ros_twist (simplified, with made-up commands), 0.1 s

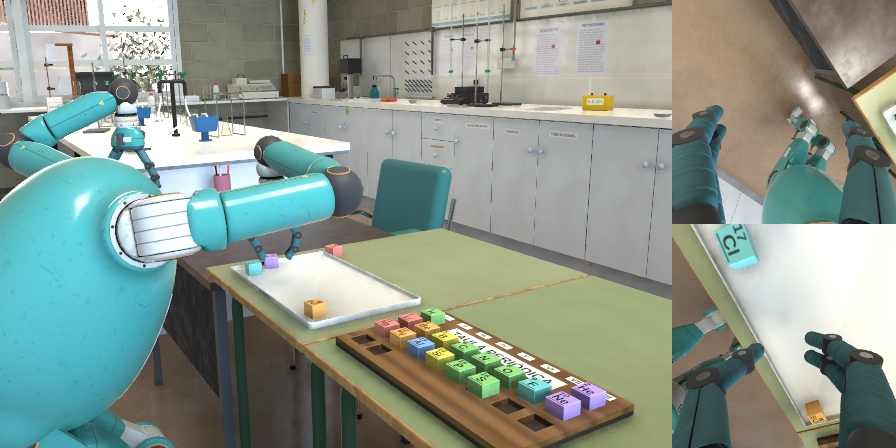R 428 39 846, -1 -2 -100, 93 -38 0, 44, tips 0 -31 145, 12 31 146, -12 30 146. L 221 462 979, -1 1 -100, 69 -72 -1, 126, tips 0 75 145, 12 -74 147, -12 -74 147. Base. Camera -203 -1269 1251, 51 83 -23, 85 -53 -2

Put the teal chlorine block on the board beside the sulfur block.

right_twist: {linear: {x: -0.012, y: 0.254, z: -0.031}, angular: {x: 0.00, y: -0.01, z: 0.47}}
right_gripper: {position: 0.045}
right_thumb: {thumb_x: 0.000, thumb_y: 0.000, thumb_z: 0.000}
right_index: {index_x: 0.000, index_y: 0.000, index_z: 0.000}
right_middle: {middle_x: 0.000, middle_y: 0.000, middle_z: 0.000}
left_twist: {linear: {x: 0.000, y: 0.000, z: 0.000}, angular: {x: 0.00, y: 0.00, z: 0.00}}
left_gripper: {position: 0.126}
left_thumb: {thumb_x: 0.000, thumb_y: 0.000, thumb_z: 0.000}
left_index: {index_x: 0.000, index_y: 0.000, index_z: 0.000}
left_middle: {middle_x: 0.000, middle_y: 0.000, middle_z: 0.000}
cmd_vel: {linear: {x: 0.000, y: 0.000}, angular: {z: 0.00}}
